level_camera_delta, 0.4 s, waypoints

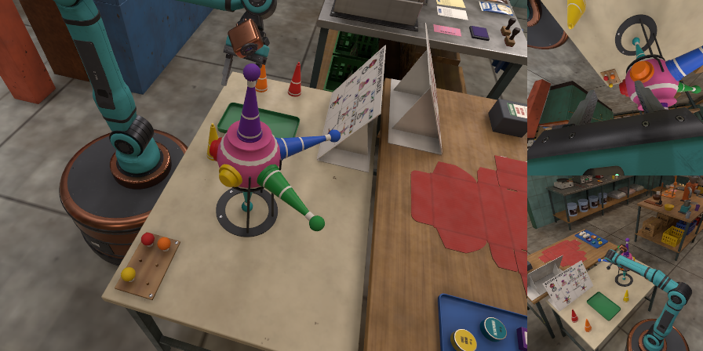R -40 580 801, -23 83 -51, 94 5 -35, 67. Base. Camera 928, 4 77 64, 100 -6 0

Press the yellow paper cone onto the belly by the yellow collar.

R476648573487527506500 B500500500
